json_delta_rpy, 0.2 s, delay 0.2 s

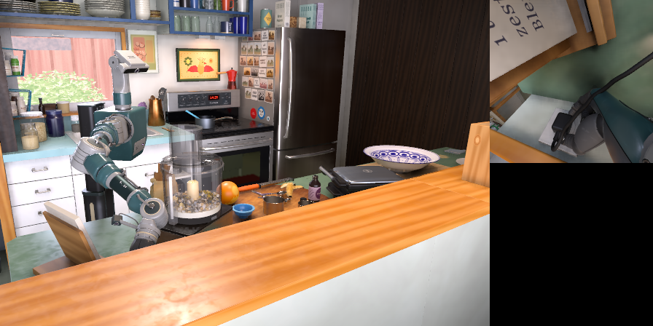R 372 -846 74, -7 -100 1, -3 -1 -100, 21, tips 18 22 124, 16 70 125, 6 45 62, -10 43 56, -22 42 51. Base. Camera 755 -1620 612, -10 96 -27, 99 11 1

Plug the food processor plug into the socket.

{"arm": {"grip": 0.30, "thumb": {"thumb_x": -0.6, "thumb_y": -7.4, "thumb_z": 0.6}, "index": {"index_x": 0.0, "index_y": 8.1, "index_z": 0.9}, "middle": {"middle_x": 0.0, "middle_y": 0.2, "middle_z": 3.4}, "ring": {"ring_x": 0.1, "ring_y": -0.4, "ring_z": 3.5}, "little": {"little_x": -0.2, "little_y": -0.6, "little_z": 2.8}}, "base": {"forward": -0.2, "left": 0.4, "turn_left": 0.0}}
